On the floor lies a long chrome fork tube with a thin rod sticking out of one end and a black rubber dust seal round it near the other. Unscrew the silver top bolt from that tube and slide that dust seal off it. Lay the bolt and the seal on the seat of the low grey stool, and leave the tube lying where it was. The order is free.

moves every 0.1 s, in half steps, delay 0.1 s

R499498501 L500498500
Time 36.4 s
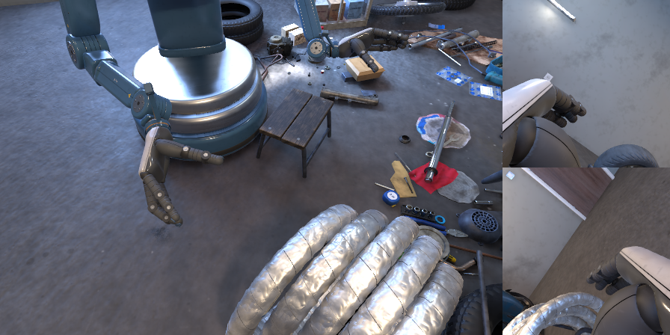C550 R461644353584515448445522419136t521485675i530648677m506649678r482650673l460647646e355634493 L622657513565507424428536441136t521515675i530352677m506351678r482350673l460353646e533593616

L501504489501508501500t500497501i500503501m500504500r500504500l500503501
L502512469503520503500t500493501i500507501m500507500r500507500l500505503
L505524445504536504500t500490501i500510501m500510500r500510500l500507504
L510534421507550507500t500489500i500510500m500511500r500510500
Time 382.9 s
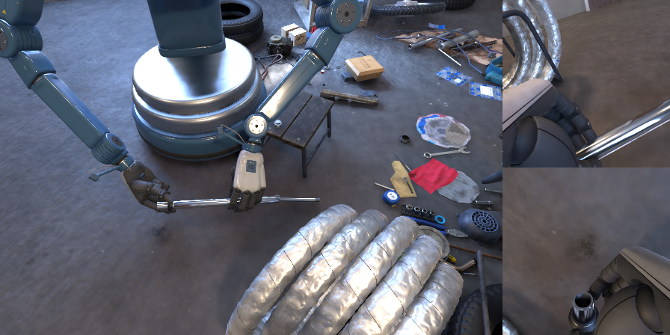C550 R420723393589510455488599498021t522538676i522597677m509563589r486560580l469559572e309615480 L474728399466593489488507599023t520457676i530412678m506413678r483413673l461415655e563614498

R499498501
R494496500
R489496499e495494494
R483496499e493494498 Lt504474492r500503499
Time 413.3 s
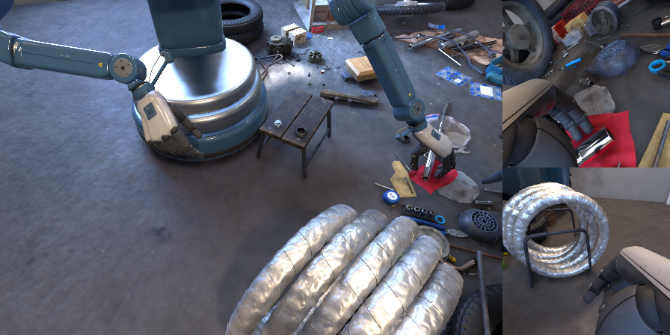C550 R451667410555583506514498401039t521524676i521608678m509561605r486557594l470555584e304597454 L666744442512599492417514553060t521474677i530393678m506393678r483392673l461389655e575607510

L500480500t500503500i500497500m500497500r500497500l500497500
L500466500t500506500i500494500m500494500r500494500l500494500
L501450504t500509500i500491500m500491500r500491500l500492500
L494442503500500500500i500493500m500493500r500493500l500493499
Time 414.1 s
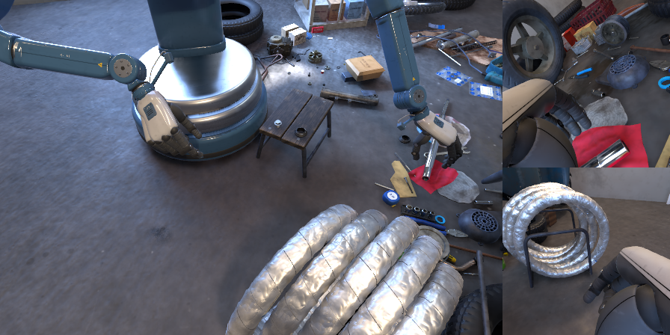C550 R451667410555583506514498401039t521524676i521608678m509561605r486557594l470555584e304597454 L664728445516598492416518551079t521484677i530383678m506383678r482383673l461379655e593590531

L436440557492494488500
L437438556492494488500
L437440556494492487500
L437442556492492485500e518452535
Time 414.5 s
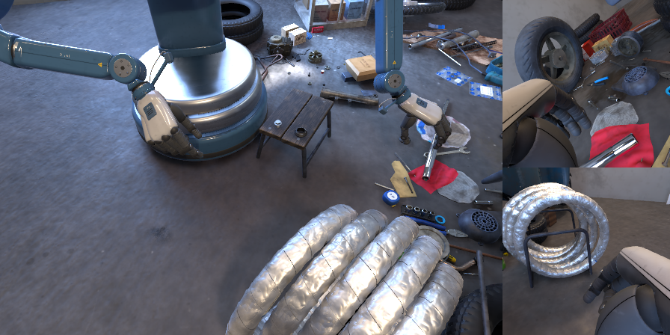C550 R451667410555583506514498401039t521524676i521608678m509561605r486557594l470555584e304597454 L652714456527595487416530545080t521484677i530383678m506383678r482382673l461379655e600577547

L439442557492492485500
L439440557492492485500
L436440557492492485500
L437442556492492485500
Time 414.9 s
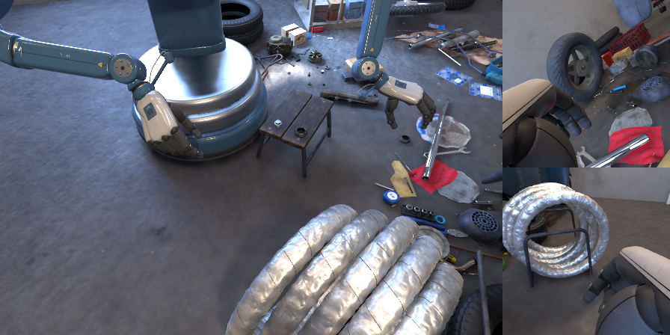C550 R451667410555583506514498401039t521524676i521608678m509561605r486557594l470555584e304597454 L640701468539591484418542538080t521484677i530383678m506383678r482382673l461379655e603568554

L445448549494494487500
L454456541495494488500
L466464531495494491500
L475474523496496493500
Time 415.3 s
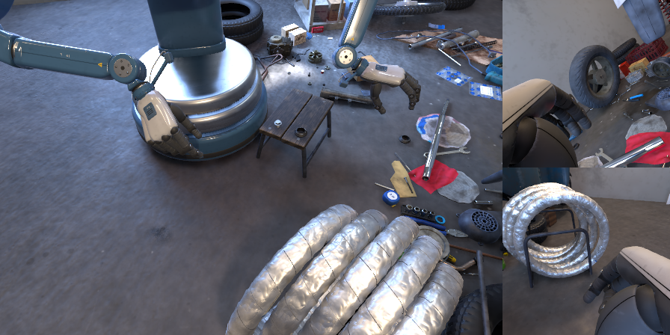C550 R451667410555583506514498401039t521524676i521608678m509561605r486557594l470555584e304597454 L628690478548585481420552531080t521484677i530383678m506383678r482382673l461379655e604563558

L487484512
hold
hold
L500498500
hold
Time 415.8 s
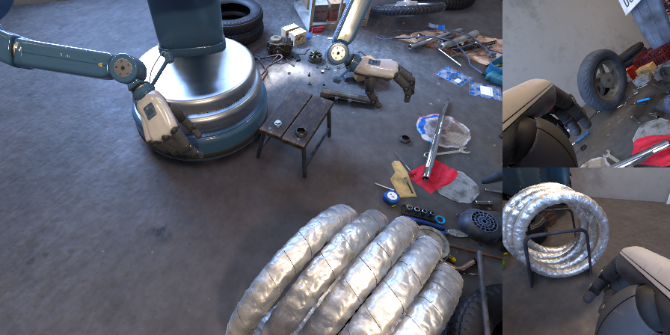C550 R451667410555583506514498401039t521524676i521608678m509561605r486557594l470555584e304597454 L625686482551584481422555529080t521484677i530383678m506383678r482382673l461379655e604562559

hold
L500498500
L500500500
hold
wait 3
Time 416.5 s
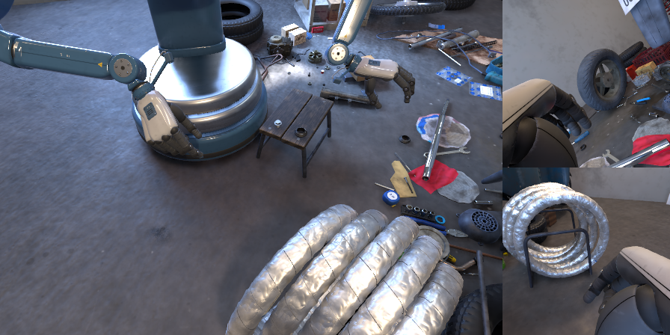C550 R451667410555583506514498401039t521524676i521608678m509561605r486557594l470555584e304597454 L625687482551584481422555529080t521484677i530383678m506383678r482382673l461379655e604563559

hold
hold
hold
hold
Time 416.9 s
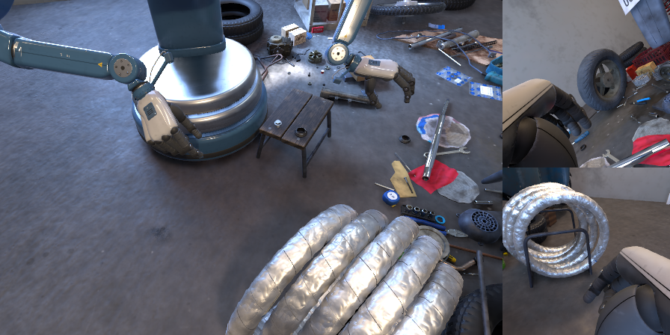C550 R451667410555583506514498401039t521524676i521608678m509561605r486557594l470555584e304597454 L625687482551584481422555529080t521484677i530383678m506383678r482382673l461379655e604563559

hold
hold
hold
hold
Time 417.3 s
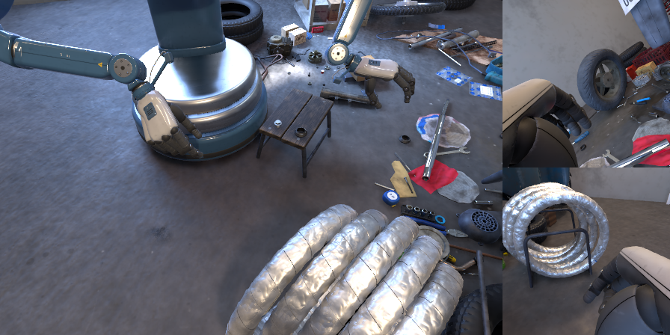C550 R451667410555583506514498401039t521524676i521608678m509561605r486557594l470555584e304597454 L625687482551584481422555529080t521484677i530383678m506383678r482382673l461379655e604563559

done
